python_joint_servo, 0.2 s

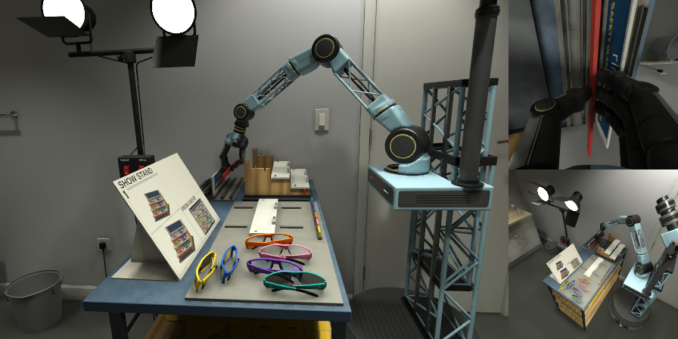R joints 34 37 16 92 -5 36 -18, 805 -285 125, 30 -1 -95, 95 -2 30, 0, tips 0 -13 176, 30 10 178, 0 10 178, -30 11 178. Torso joints 442. Base. Camera 527 1260 452, 10 -97 -22, -99 -9 -3
arm.servo_j([0.592, 0.647, 0.271, 1.602, -0.093, 0.627, -0.307])
arm.gripper.move(0.000)
arm.move_thumb(0.000, -0.013, 0.176)
arm.move_index(0.030, 0.010, 0.178)
arm.move_middle(0.000, 0.010, 0.178)
arm.move_ring(-0.030, 0.011, 0.178)
torso.move(0.442)
base.move(0.000, 0.000, 0.000)

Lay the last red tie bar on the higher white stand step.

arm.servo_j([0.606, 0.562, 0.270, 1.624, -0.062, 0.704, -0.331])
arm.move_thumb(0.000, 0.010, 0.163)
arm.move_index(0.030, -0.002, 0.172)
arm.move_middle(0.000, -0.002, 0.172)
arm.move_ring(-0.030, -0.002, 0.172)
